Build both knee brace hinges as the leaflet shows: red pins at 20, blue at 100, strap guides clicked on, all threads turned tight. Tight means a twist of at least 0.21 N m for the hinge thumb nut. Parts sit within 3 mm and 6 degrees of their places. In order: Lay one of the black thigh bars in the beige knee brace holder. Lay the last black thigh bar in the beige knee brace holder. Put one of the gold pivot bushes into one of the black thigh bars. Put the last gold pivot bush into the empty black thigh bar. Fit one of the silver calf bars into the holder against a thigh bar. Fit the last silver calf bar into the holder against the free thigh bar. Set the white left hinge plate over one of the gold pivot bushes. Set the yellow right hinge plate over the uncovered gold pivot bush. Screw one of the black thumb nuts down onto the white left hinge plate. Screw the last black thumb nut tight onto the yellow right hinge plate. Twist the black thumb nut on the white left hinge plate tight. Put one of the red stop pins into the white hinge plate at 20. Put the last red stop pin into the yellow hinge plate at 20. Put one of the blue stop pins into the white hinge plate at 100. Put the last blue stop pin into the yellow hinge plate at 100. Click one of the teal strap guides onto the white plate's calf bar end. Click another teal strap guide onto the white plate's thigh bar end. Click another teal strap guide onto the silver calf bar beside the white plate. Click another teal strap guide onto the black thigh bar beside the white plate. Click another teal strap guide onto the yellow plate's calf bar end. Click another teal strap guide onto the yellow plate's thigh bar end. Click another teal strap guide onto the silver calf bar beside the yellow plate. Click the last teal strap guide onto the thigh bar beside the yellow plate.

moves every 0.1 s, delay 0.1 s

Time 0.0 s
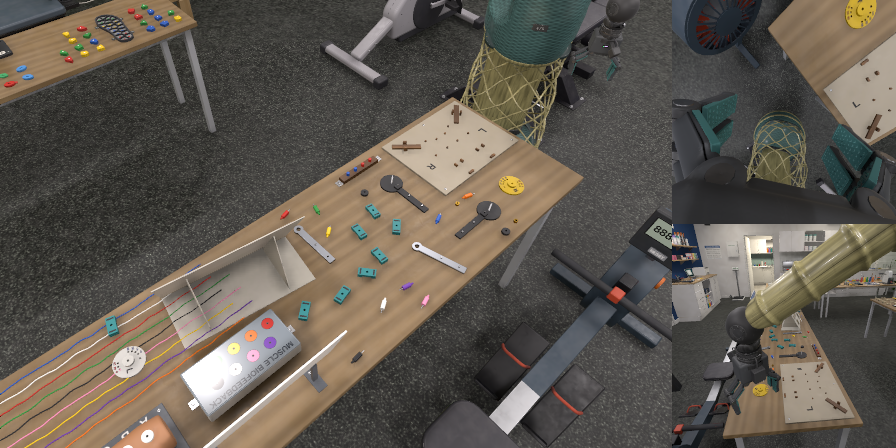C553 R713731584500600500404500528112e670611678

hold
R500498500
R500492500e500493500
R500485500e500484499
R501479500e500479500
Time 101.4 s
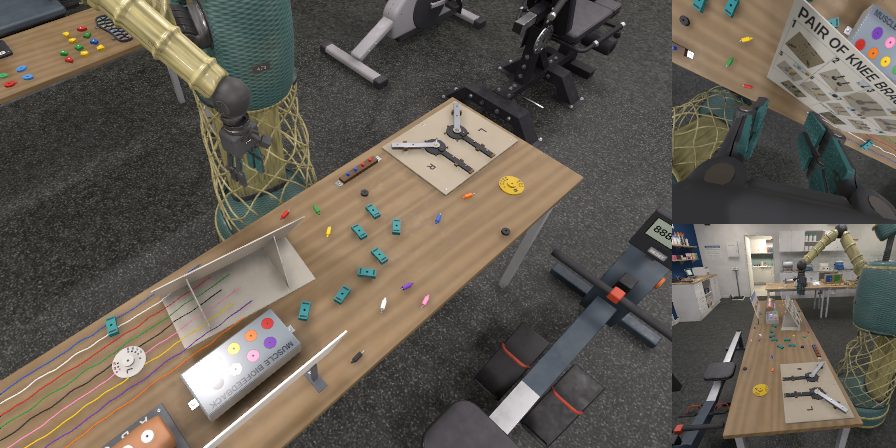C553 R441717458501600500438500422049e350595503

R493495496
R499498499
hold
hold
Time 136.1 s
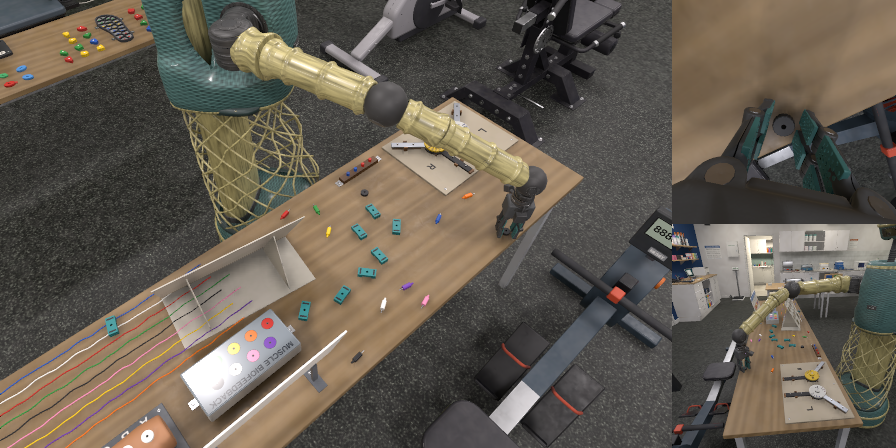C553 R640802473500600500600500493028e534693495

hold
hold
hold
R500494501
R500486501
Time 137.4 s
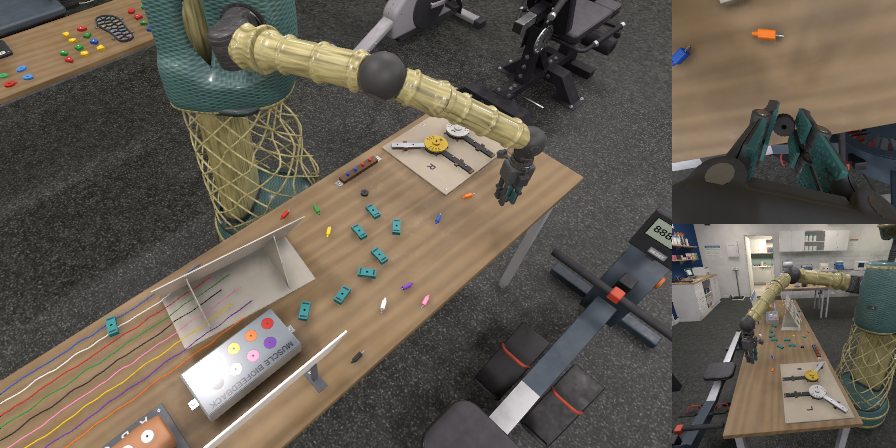C553 R636780493500600499597500526024e529670492

R487498560501471500500
R487499560501471500500
R488499560500472501500e504492511
R488499561500472501500
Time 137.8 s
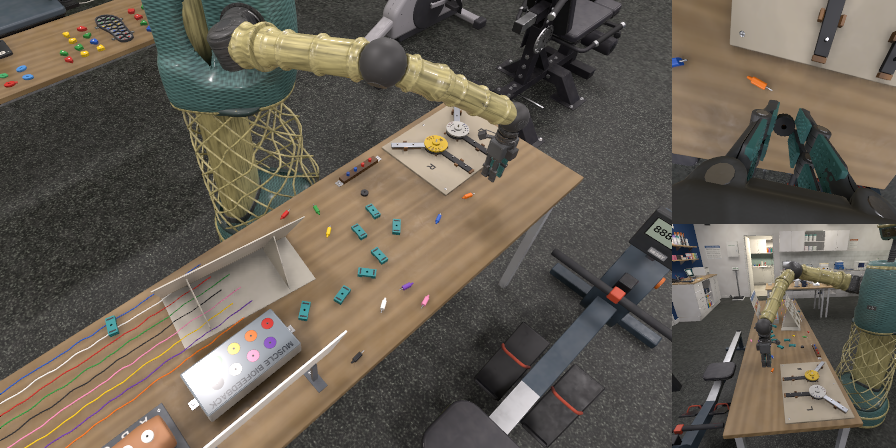C553 R631780520500600500576500565024e529663495

R487499560501471500500
R487498560501471500500
R487498560500472500500e509497517
R487499560500472500500
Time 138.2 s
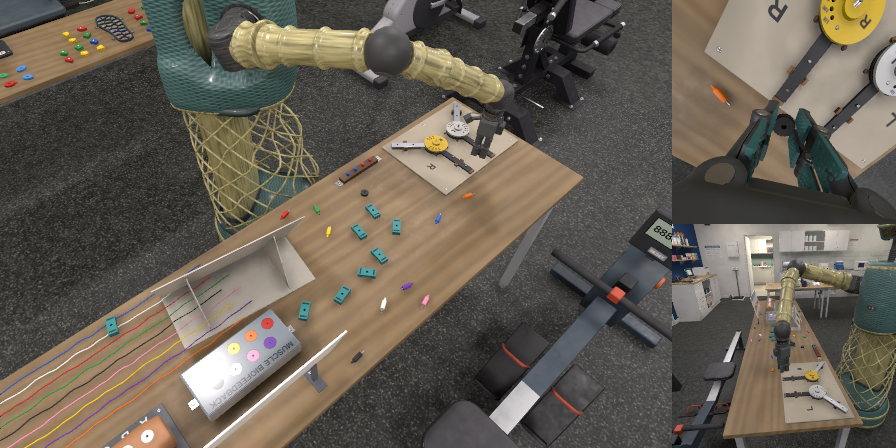C553 R626779547500600500541500591024e532659502

R487500559501472501500
R487499559501472501500
R488499558500472500500e511502522
R488499555500474500500
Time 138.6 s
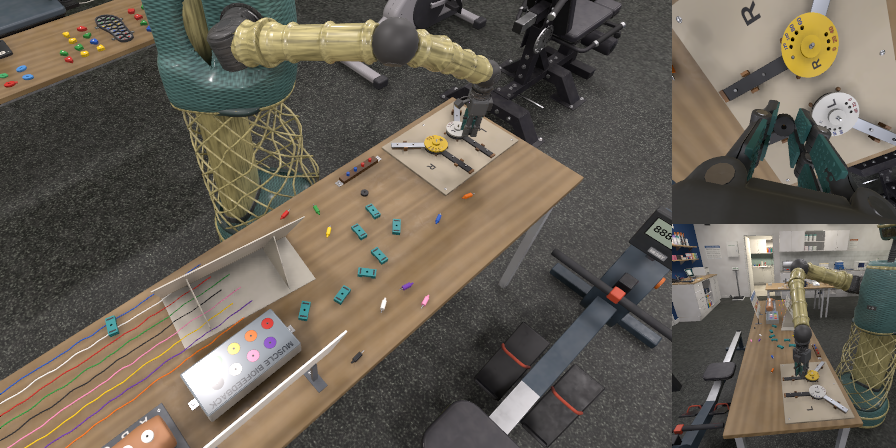C553 R621779573500600500499500600024e537659512

R490500545501479500500
R492502535501483500500
R495508523501489500500
R497515512500494500500
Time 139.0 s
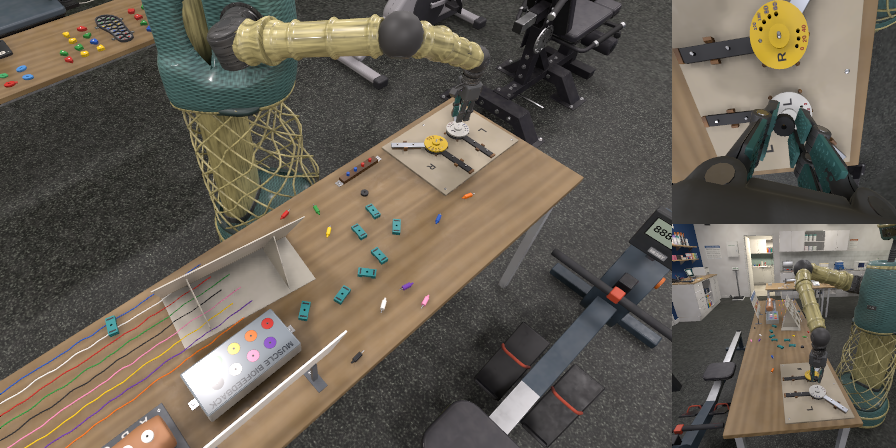C553 R618780591500600500469500595024e542660521

R499517505
R500514501e503511501
R500507500
hold
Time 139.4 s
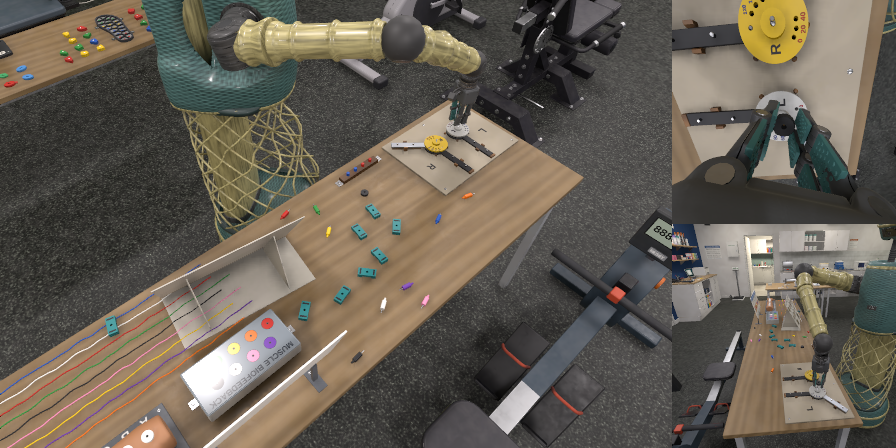C553 R617786593500600500466500594024e544664523

hold
hold
hold
hold
hold
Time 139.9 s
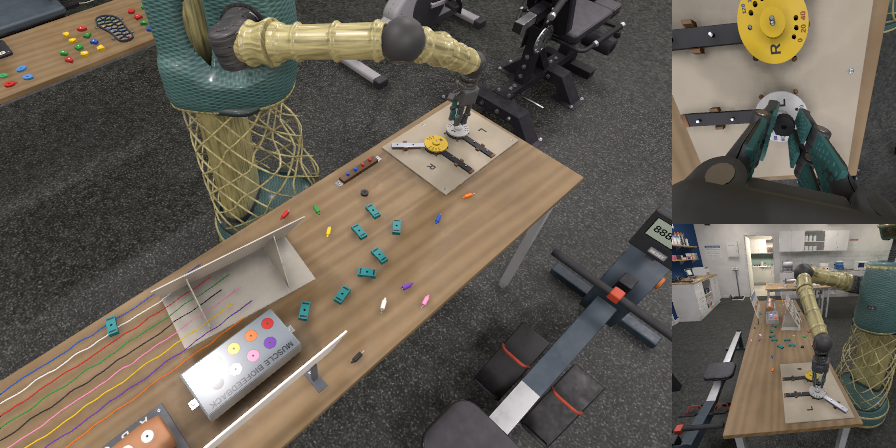C553 R617786593500600500466500594024e544664523

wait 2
R502502501
R505504502
R506504502
R505504502
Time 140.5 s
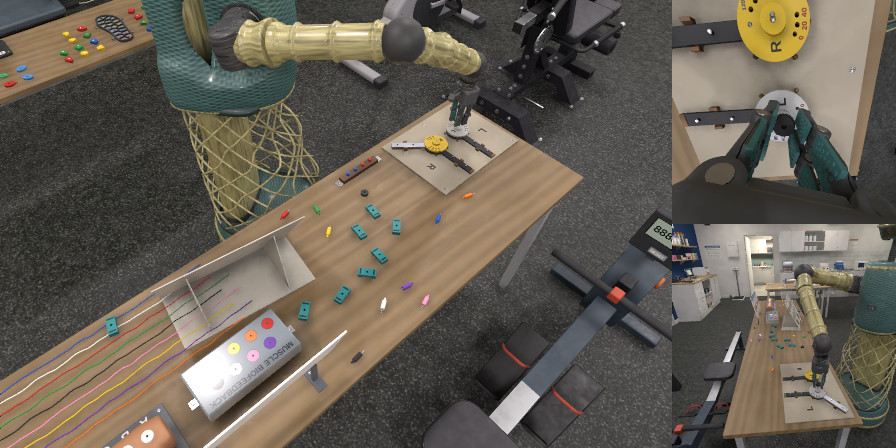C553 R618787594500600500466500594024e544666524

R502505501
R501506500
R500507500
R500507501
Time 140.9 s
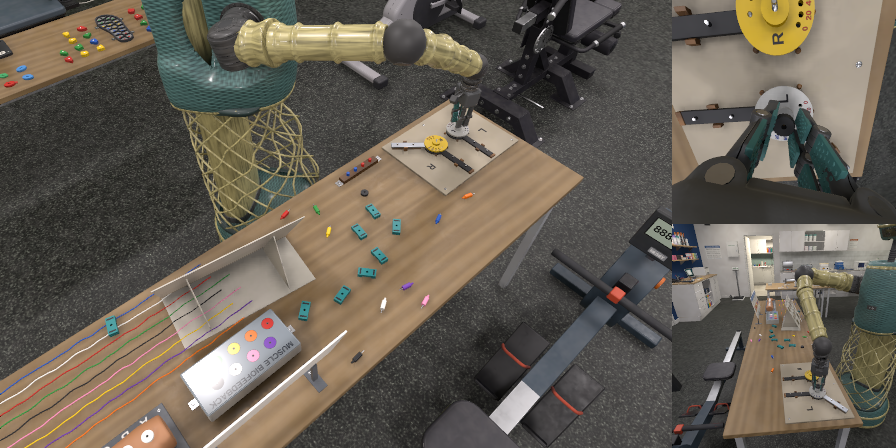C553 R620789594500600500466500594024e545667525

R500504501
hold
hold
R500501500500522500500
